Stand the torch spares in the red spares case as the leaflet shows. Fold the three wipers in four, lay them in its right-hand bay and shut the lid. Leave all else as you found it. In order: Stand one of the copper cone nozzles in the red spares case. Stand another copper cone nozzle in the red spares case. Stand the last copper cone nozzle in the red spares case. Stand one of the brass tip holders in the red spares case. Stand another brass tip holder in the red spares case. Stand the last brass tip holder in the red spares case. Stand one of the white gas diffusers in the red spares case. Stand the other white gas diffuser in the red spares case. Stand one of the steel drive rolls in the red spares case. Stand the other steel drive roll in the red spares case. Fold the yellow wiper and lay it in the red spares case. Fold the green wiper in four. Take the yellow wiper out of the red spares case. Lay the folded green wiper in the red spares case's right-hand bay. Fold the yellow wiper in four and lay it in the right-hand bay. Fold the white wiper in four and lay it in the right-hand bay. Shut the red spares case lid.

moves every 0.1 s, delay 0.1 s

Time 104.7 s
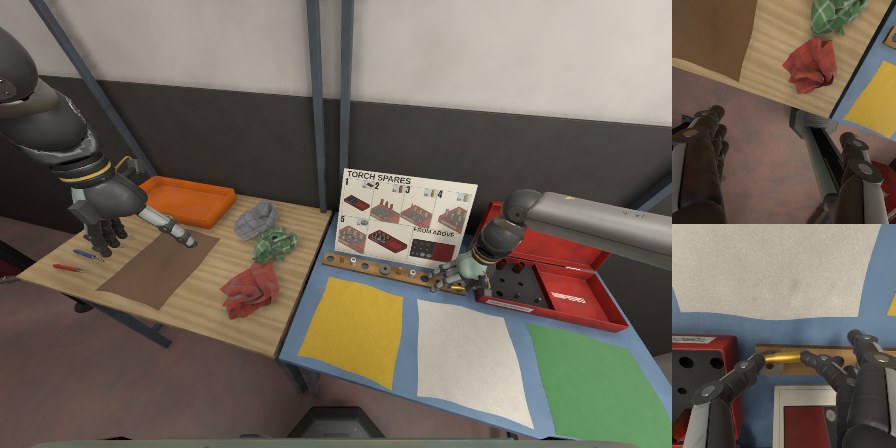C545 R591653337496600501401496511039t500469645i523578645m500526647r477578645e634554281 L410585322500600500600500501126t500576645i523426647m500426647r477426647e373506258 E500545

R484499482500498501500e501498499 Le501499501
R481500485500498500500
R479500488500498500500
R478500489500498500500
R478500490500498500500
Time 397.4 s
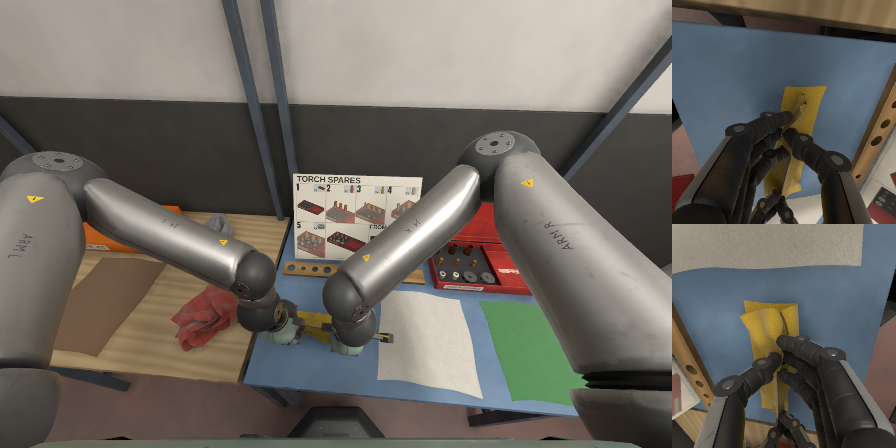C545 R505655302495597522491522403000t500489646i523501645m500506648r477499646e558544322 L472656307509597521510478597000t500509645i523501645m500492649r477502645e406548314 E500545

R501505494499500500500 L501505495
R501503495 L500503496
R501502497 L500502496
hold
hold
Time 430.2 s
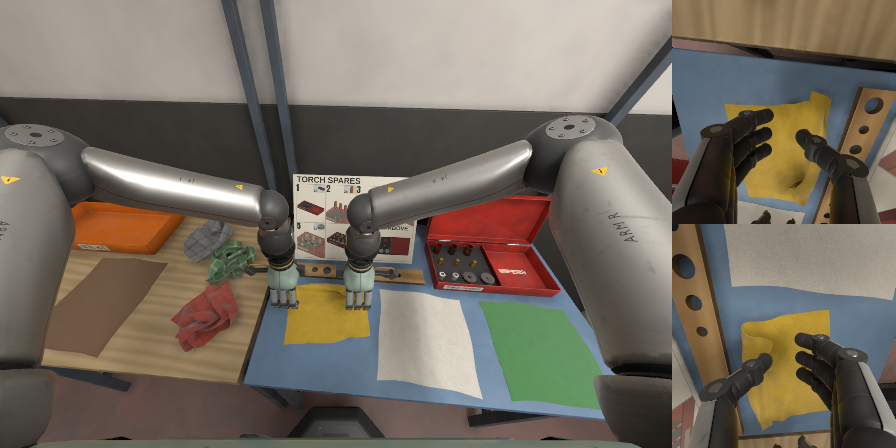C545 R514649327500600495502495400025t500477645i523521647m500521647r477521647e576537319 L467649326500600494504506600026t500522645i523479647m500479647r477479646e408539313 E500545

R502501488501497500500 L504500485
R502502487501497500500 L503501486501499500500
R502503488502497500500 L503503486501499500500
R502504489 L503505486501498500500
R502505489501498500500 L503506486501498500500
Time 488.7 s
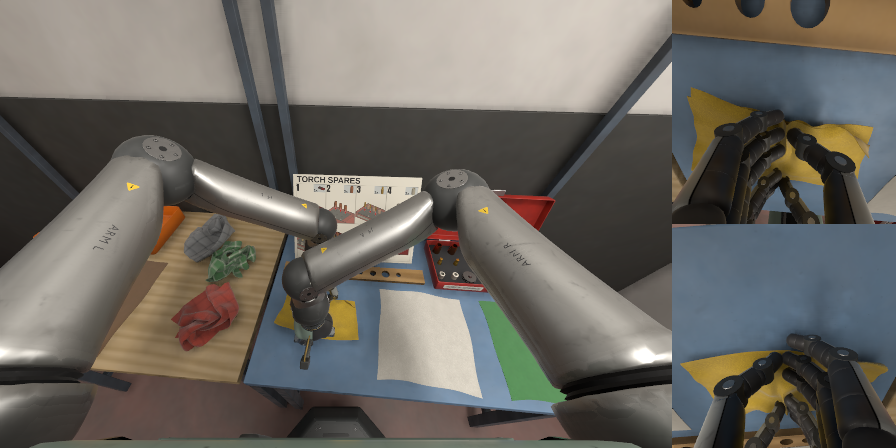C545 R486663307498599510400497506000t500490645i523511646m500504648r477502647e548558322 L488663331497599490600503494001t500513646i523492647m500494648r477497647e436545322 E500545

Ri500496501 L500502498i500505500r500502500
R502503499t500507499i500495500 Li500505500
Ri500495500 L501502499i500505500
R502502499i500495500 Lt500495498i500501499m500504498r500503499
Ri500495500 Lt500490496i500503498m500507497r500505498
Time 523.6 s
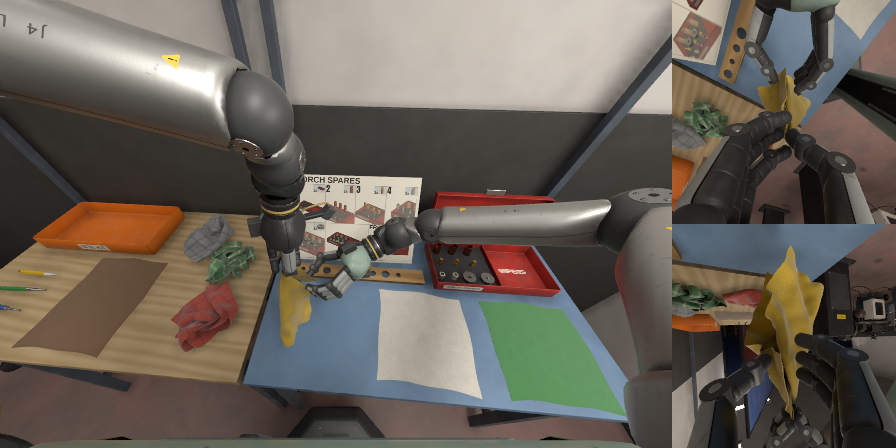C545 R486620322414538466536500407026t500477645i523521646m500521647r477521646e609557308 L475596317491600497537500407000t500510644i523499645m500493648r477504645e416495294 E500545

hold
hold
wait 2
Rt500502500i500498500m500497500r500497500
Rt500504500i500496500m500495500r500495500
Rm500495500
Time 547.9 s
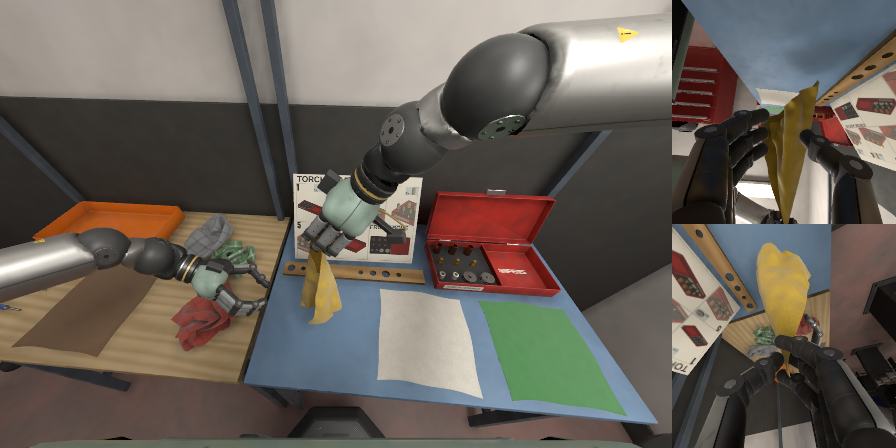C545 R493578319452587513466495406000t500491645i523499645m500508649r477496645e601504295 L456625316585552493508500600035t500527645i523475647m500475647r477475647e358555258 E500545

R501499499499510496500 L506499497501498498500
R501499499498510497500e488490499 L506499497500498498500
R502499500498510497500 L506499496500498498500
R502499499498510496500 L507498496500498499500
R502499499498510496500 L507498496500497499500
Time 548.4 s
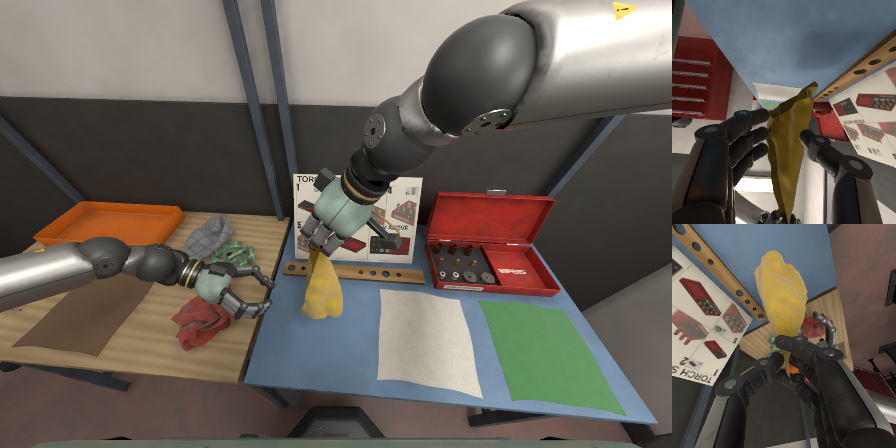C545 R493578320461590518448495415000t500491645i523499645m500508649r477496645e594499294 L459625315587548497504500600035t500527645i523475647m500475647r477475647e358556257 E500545

R502499499498510496500 L506498497500497498500
R502499499498510496500 L505499496500498498500
R501499500499510497500 L506499496500498498500
R502500500499510497500 L507499497500498498500
R502500499498510496500 L507498497500498498500
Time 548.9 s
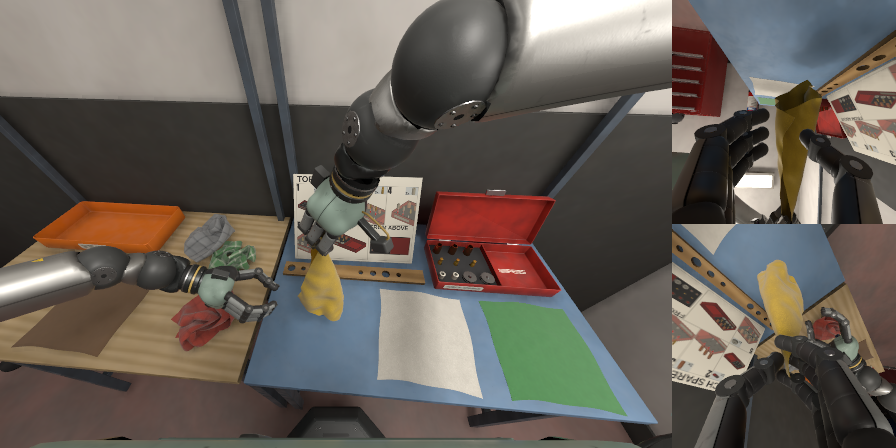C545 R494578320471593522432496427000t500491645i523499645m500508649r477496645e587495294 L462624314589545500500500600035t500527645i523475647m500475647r477475647e358557255 E500545

R502499499498510496500 L507498496500498498500
R501499500498509497500 L506499496
R501499499499508497500e487493499 L505499497500498499500
R502499499499508497500 L505499497500498498500
R502499499499507497500 L505499497
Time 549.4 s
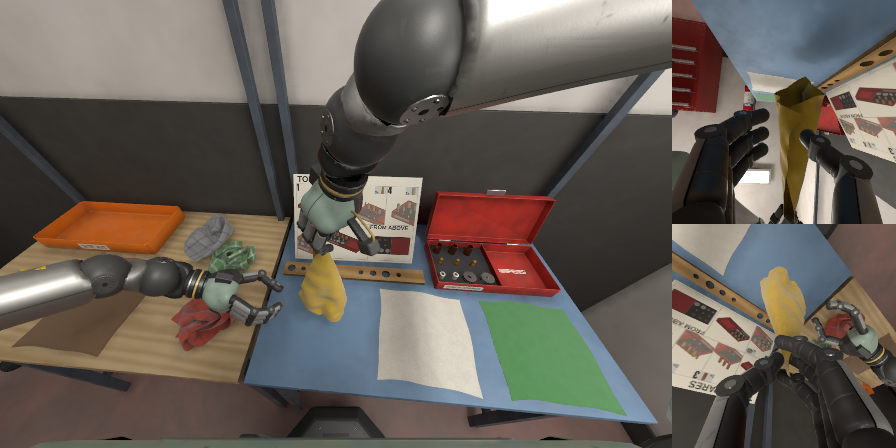C545 R494578320481596523420499439000t500491645i523499645m500508649r477496645e580492294 L465624313590543504496500600035t500527645i523475647m500475647r477475647e358557254 E500545

R502499500499506498500 L504499497500499499500
R501500499499505498500 L504498498
R502500499499504499500 L503499498500499500500
hold
R501499499500501500500
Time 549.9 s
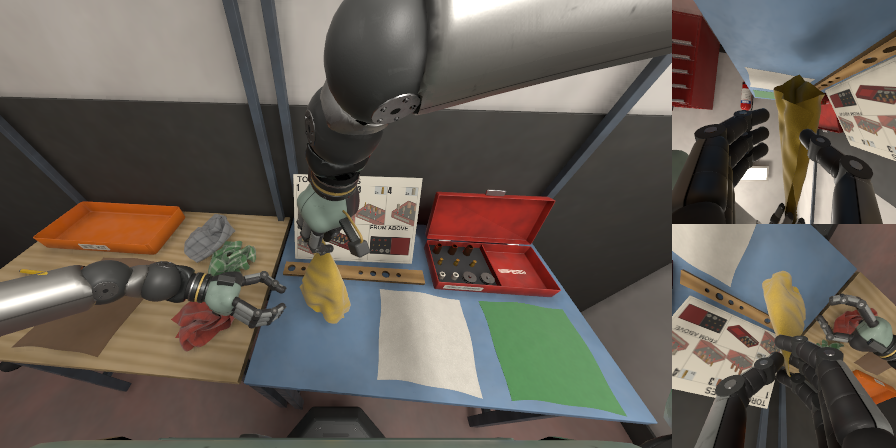C545 R495578321487597522415500448000t500491645i523499645m500508649r477496645e577491294 L466624312591541505494500600035t500527645i523475647m500475647r477475647e358558254 E500545

hold
hold
L501499499
hold
hold
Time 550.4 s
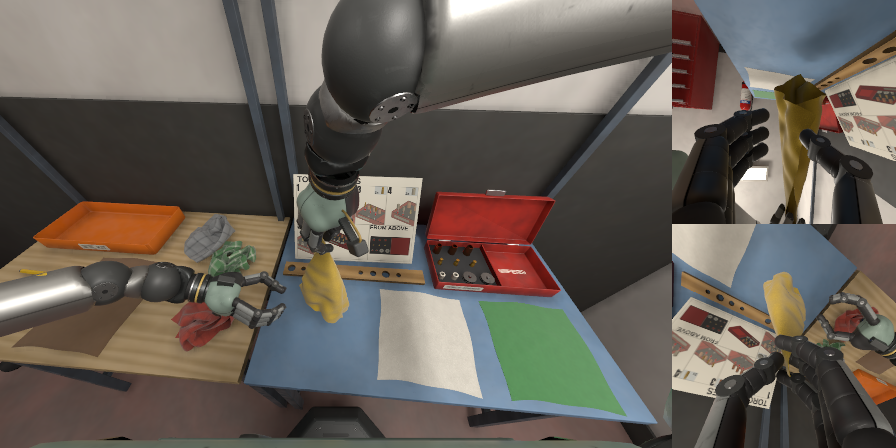C545 R494578321487597522414500448000t500491645i523499645m500508649r477496645e577491294 L466624312591541505494500600035t500527645i523475647m500475647r477475647e358558254 E500545

hold
hold
hold
hold
hold
hold
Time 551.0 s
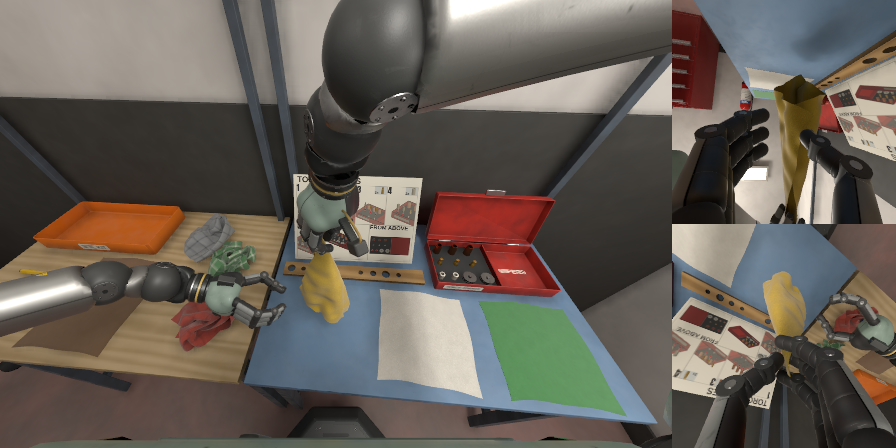C545 R494578321487597522415500448000t500491645i523499645m500508649r477496645e577491294 L466624312591541505494500600035t500527645i523475647m500475647r477475647e357558254 E500545

hold
hold
hold
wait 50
R502499499501499500500
R502499500501499501500 L502499499501499500500
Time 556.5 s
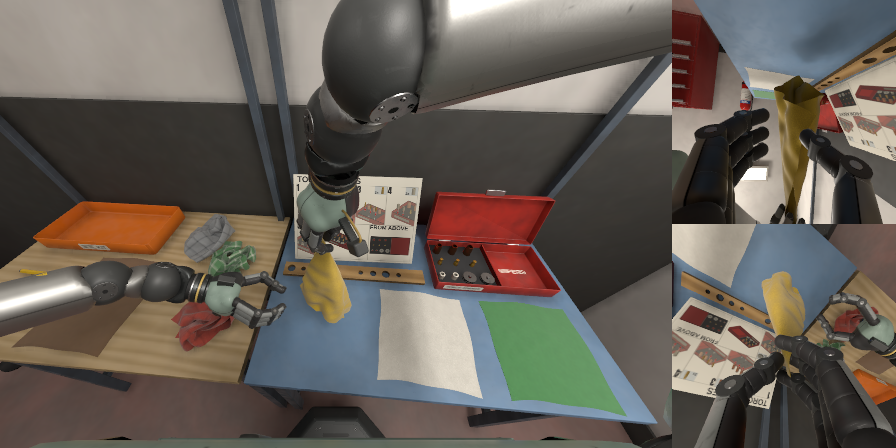C545 R495578321487596523415501448000t500491645i523499645m500508649r477496645e577491294 L466624312591541505494500600035t500527645i523475647m500475647r477475647e357558254 E500545

R501499500502498502500
R501500500503497503500 L502499498500498500500
R502500501503496503500 L502498499500498501500
R502499502504495504500 L502498499500498501500
R502499502505495504500 L502498500500497501500
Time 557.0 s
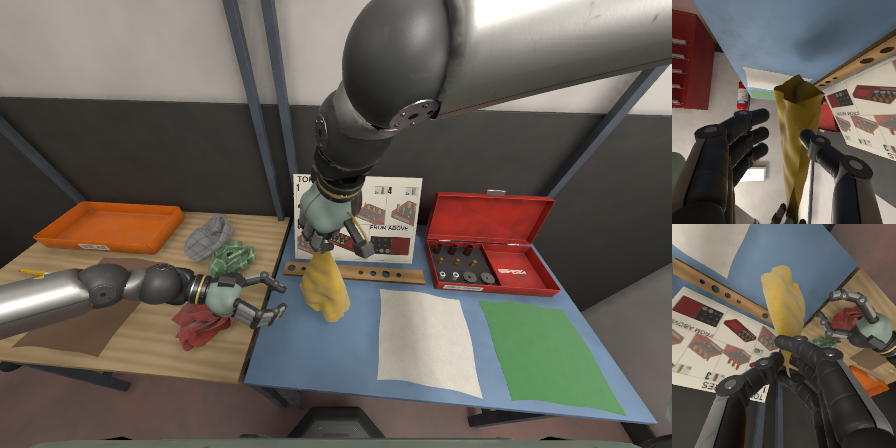C545 R494578322480594527418499442000t500491645i523499645m500508649r477496645e581493294 L467623312590542508491500600035t500527645i523475647m500475647r477475647e357558253 E500545

R502499502505495504500 L502498499500497501500
R502499502505495505500 L502498499500497501500
R502500502505495505500 L502498499
R502500502505495505500 L503498499500498501500
R502500502505494505500 L503498500500497501500
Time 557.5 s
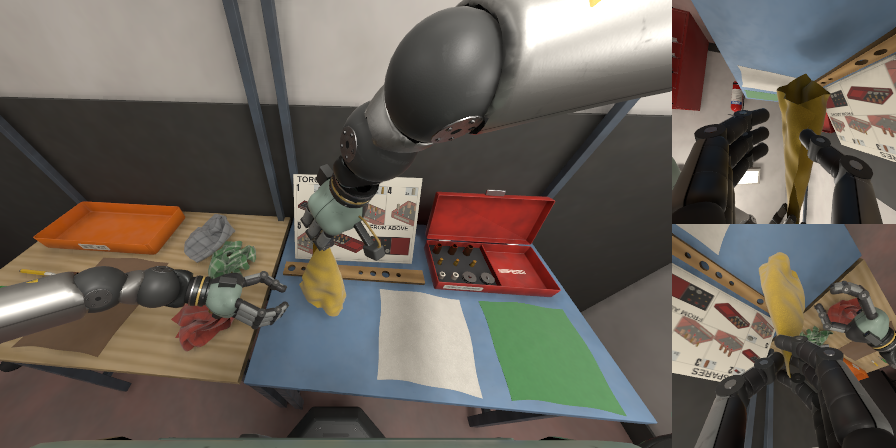C545 R494578324469589533424498435000t500491645i523499645m500508649r477496645e589496294 L468623312589543512486500599035t500527645i523475647m500475647r477475647e357558251 E500545

R502499503505494505500 L502498500500497501500
R502499502505495504500e513506498 L502498499500497501500
R501500502504495504500 L502498499500497501500
R501500502505494505500 L502498498500497501500
R502500503505494505500 L503498499
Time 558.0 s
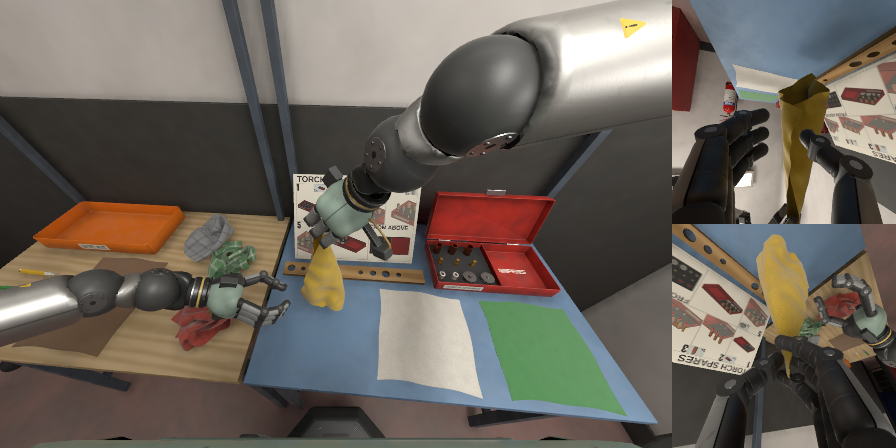C545 R494578326458583537432498426000t500491645i523499645m500509649r477496645e597500294 L468622312588545518480500598035t500527645i523475647m500475647r477475647e357558249 E500545

R503499503505495504500 L503498499500498501500
R502499503505495504500 L503499499500497501500
R501500501504495504500 L502499499500497501500
R502500501503496504500
R501499501503497503500 L501498499500499500500
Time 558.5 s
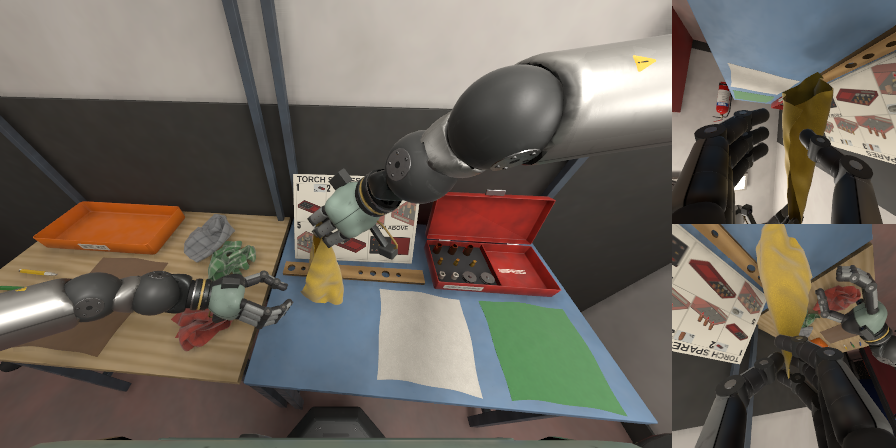C545 R495578328449577539439499420000t500491645i523499645m500509649r477496645e604506294 L469621313586546521476500597035t500527645i523475647m500475647r477475647e356558248 E500545

R501500501502497502500 L502499499500499500500
R501500500502498502500 L501499499500499501500
L501499499
hold
hold
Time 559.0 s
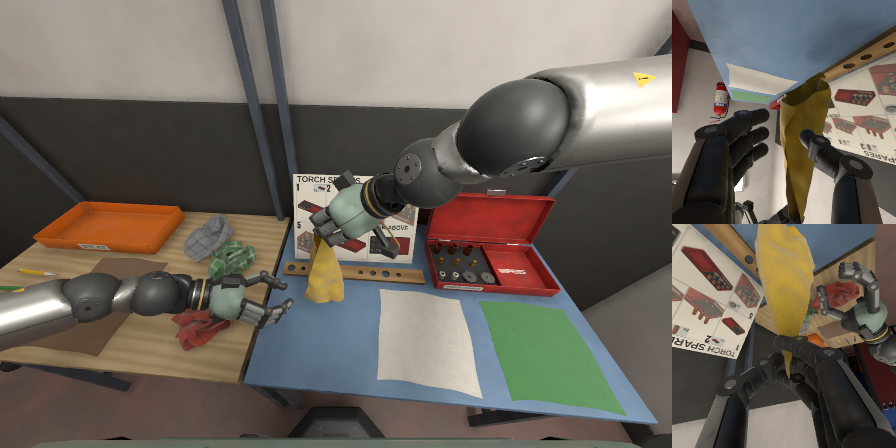C545 R494578329446574539442500419000t500491645i523499645m500509649r477496645e606508294 L469621313586547522475500597035t500527645i523475647m500475647r477475647e356558248 E500545

hold
hold
hold
hold
hold
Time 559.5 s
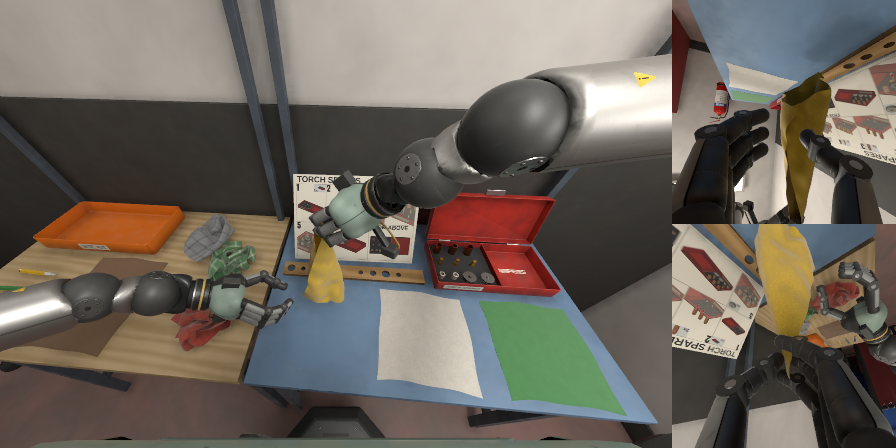C545 R495578329446574539442500419000t500491645i523499645m500509649r477496645e606508294 L469621313586547522475500597035t500527645i523475647m500475647r477475647e356558248 E500545

hold
hold
hold
hold
hold
hold
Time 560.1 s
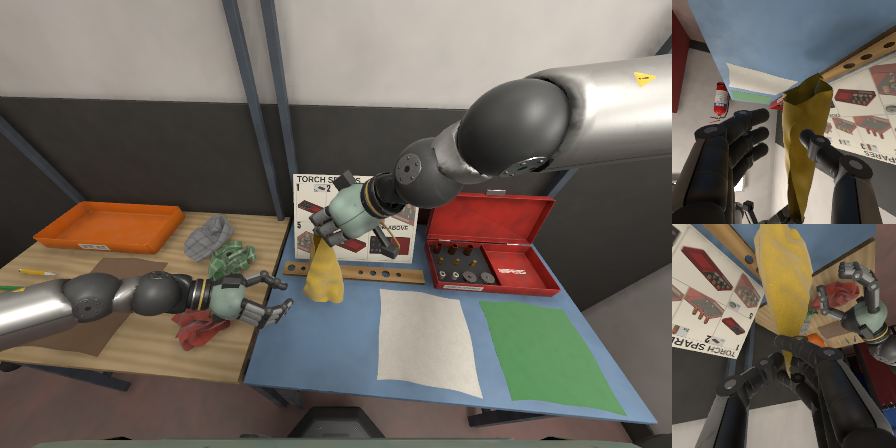C545 R495578329446574539442500419000t500491645i523499645m500509649r477496645e606508294 L469621313586547522475500597035t500527645i523475647m500475647r477475647e356558248 E500545

hold
hold
hold
hold
hold
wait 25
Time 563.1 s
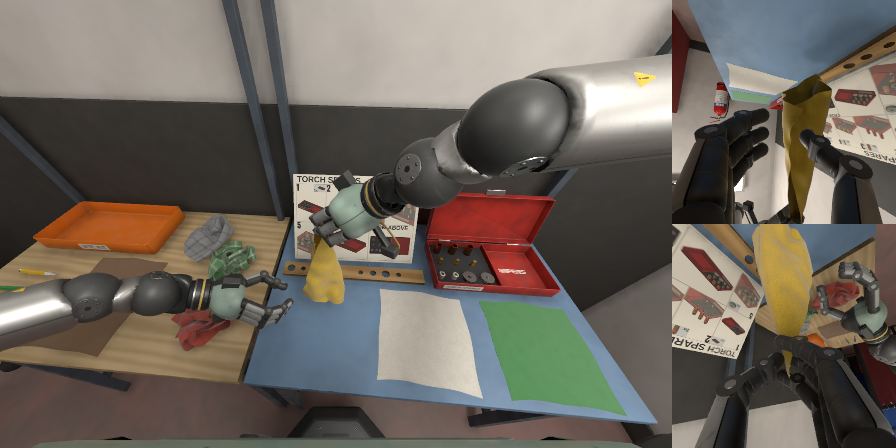C545 R495578329446574539442500419000t500491645i523499645m500509649r477496645e606508294 L469621313586547522475500597035t500527645i523475647m500475647r477475647e356558248 E500545

hold
hold
hold
L501500500500501500500
L502500501500502500500
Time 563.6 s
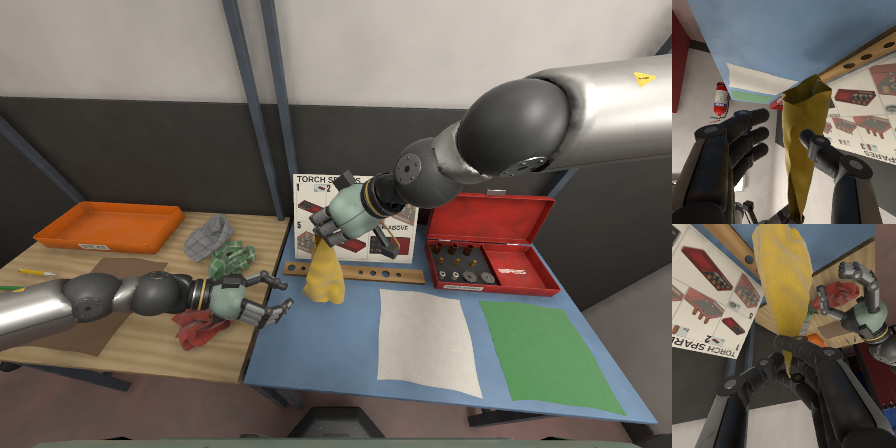C545 R495578329446574539442500419000t500491645i523499645m500509649r477496645e606508294 L469621313586547521476500597035t500527645i523475647m500475647r477475647e356558249 E500545

R501499499 L503500503500504500500
L503501505500506499500e502495518
L504501506501508499500e505495522
L504501507501509500500
L505503507500510500500
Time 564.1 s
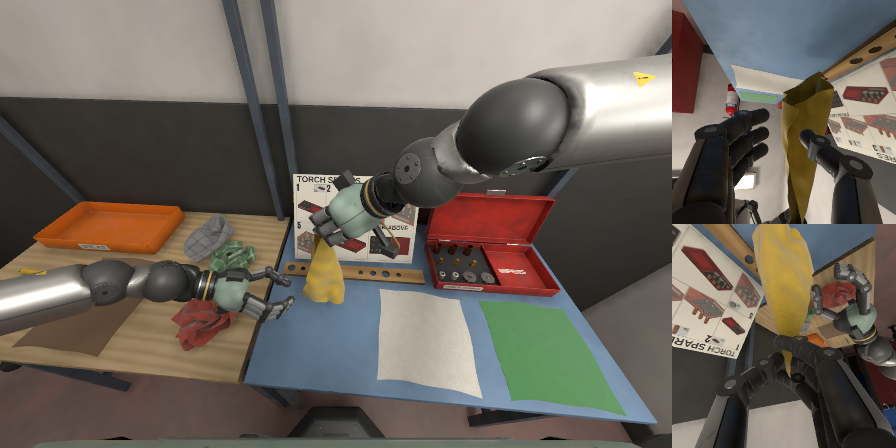C545 R494578329446574539442500419000t500491645i523499645m500509649r477496645e606508294 L471622316588546511488500599035t500527645i523475647m500475647r477475647e358556258 E500545

L505503508500510500500
L505502507500510500500
L505502506500510500500
L507502505500509500500
L508503503500508500500
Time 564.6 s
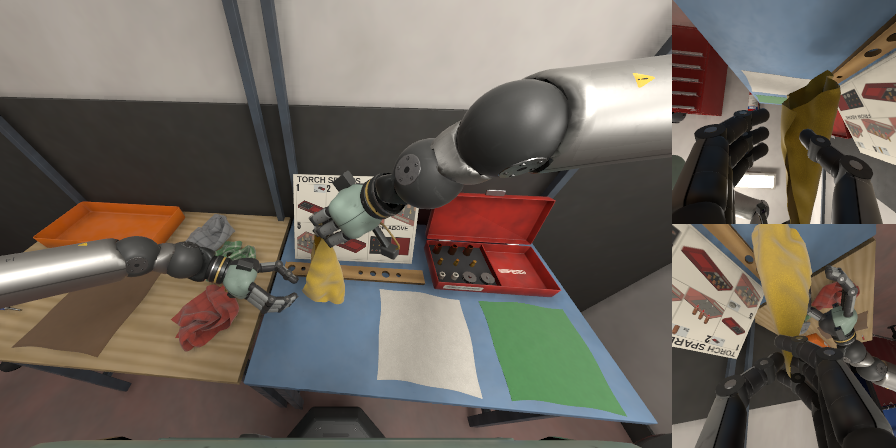C545 R494578329446574539442500419000t500491645i523499645m500509649r477496645e606508294 L473624319589545494507500600035t500527645i523475647m500475647r477475647e363555271 E500545

L508503501500506500500
L508503499500504500500
L509503497500503500500
L509504496500503500500
L508504496501503500500
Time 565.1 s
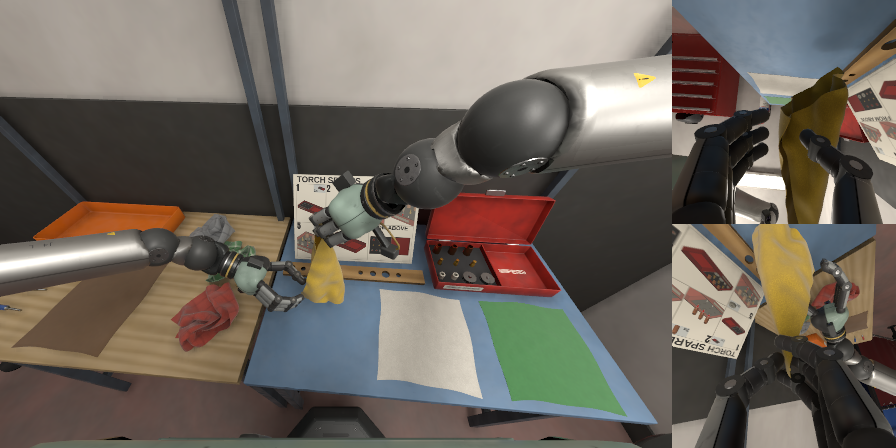C545 R494578329446574539442500419000t500491645i523499645m500509649r477496645e606508294 L477626319588545486515500599035t500527645i523475647m500475647r477475647e366556278 E500545

L508503497501502500500
L507502498500502500500
L506502497500502500500
L504502497500502500500
L503501498
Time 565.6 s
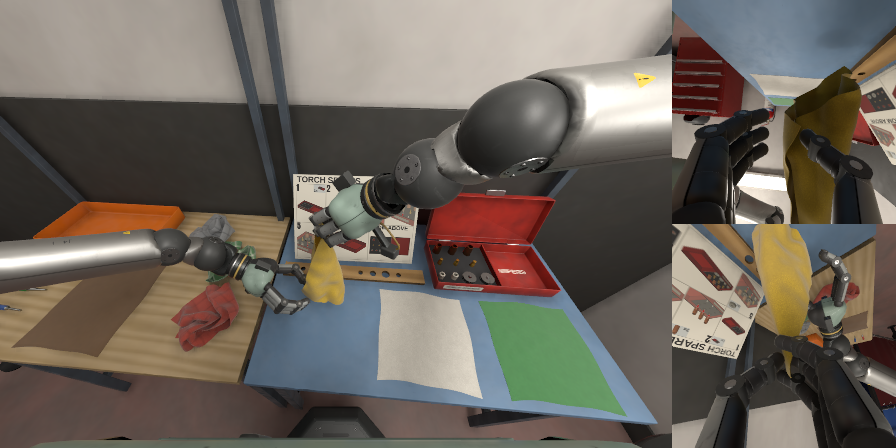C545 R494578329446574539442500419000t500491645i523499645m500509649r477496645e606508293 L480628318588545483520500598035t500527645i523475647m500475647r477475647e369556282 E500545

hold
hold
hold
hold
hold
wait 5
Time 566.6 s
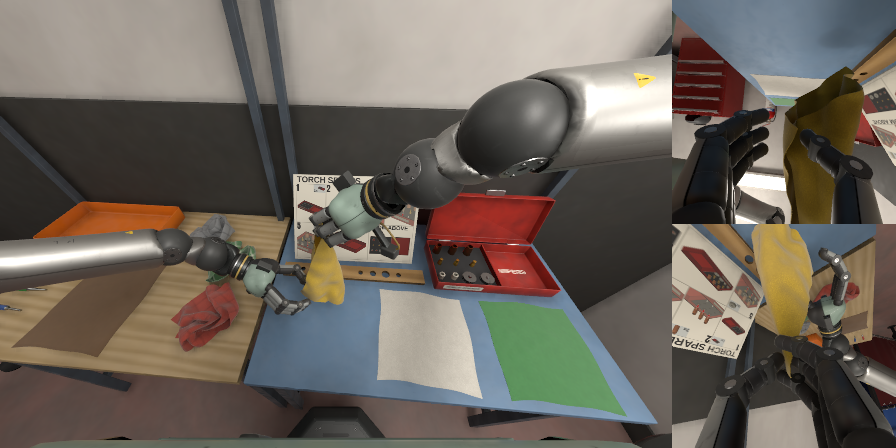C545 R494578329446574539442500419000t500492645i523499645m500509649r477496645e606508293 L481628318588545482520500598035t500527645i523475647m500475647r477475647e369557282 E500545

hold
hold
hold
hold
hold
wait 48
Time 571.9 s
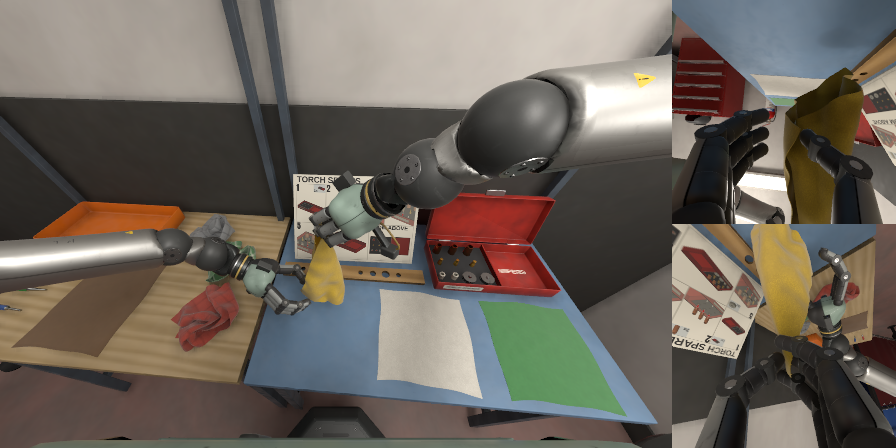C545 R494578329446574539442500419000t500492645i523499645m500509650r477496645e606508293 L481628318588545482520500598035t500527645i523475647m500475647r477475647e369557282 E500545

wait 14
Lt500497500i500503500m500503500r500503500
Lt500494500i500505500m500505500r500505500
Lm500505500
Lt500494500i500505500m500506500r500505500
Lt500494500i500505500m500506500r500505500
Lt500494500i500505500m500506500r500505500
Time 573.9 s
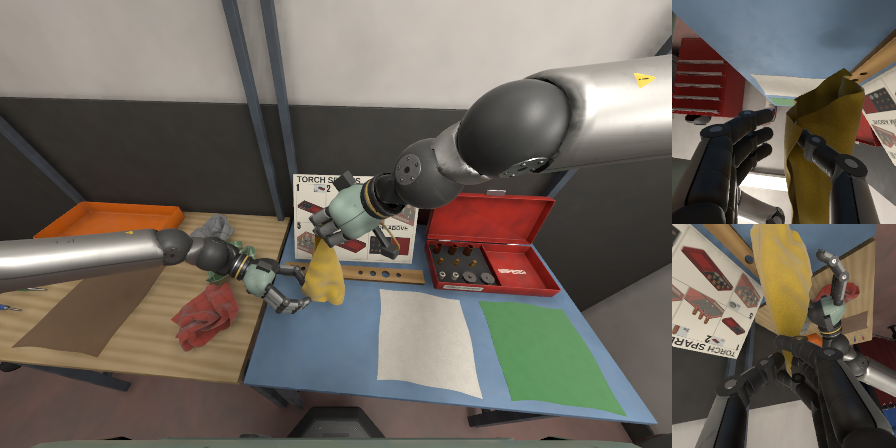C545 R494578329446574539442500419000t500492645i523499645m500509650r477496645e606508293 L481628318588545482520500598021t500521645i523481647m500482647r477481647e369557282 E500545

Lt500494500i500505500m500506500r500505500
Lt500494500i500505500m500506500r500505500
Lt500494500i500505500m500506500r500505500
Lt500494500i500505500m500506500r500505500
Lt500494500i500505500m500506500r500505500
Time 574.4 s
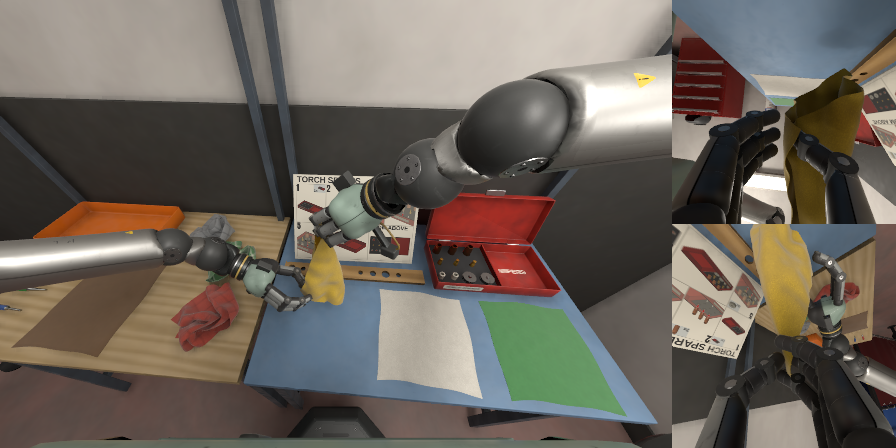C545 R494578329446574539442500419000t500492645i523499645m500509650r477496645e606508293 L481628318588545482520500598005t500513645i523488647m500490647r477488647e369557282 E500545

Lt500494500i500505500m500506500r500505500
Lt500494500i500505500r500505500
Lt500494499i500505500m500507499r500505500
Lt500493499i500505500r500505500
Lt500495499i500506500m500505499r500505500
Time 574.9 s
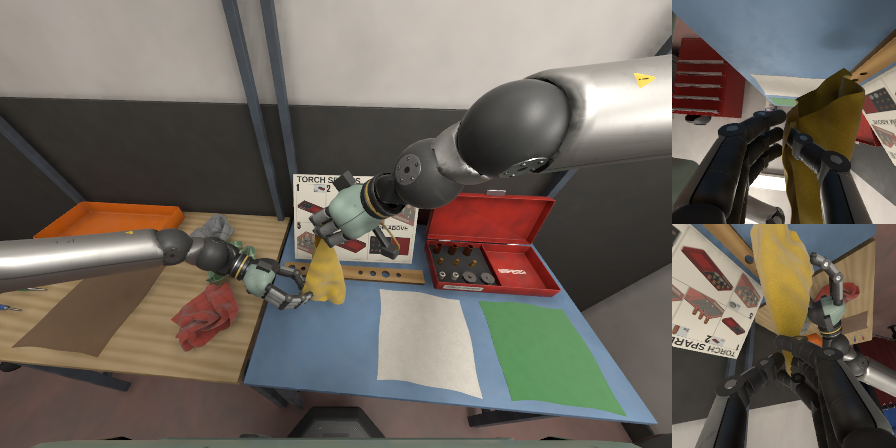C545 R494578329446574539442500419000t500492645i523499645m500509650r477496645e606508293 L481628318588545482520500598000t500509646i523495647m500493648r477495647e369557282 E500545

Lt500497499i500505500m500504498r500505500
Lt500493497i500502499m500508497r500502499
Lt500489495i500503498m500510496r500503498
Lt500486493i500504497m500512495r500504497
Li500503498
Lr500502499
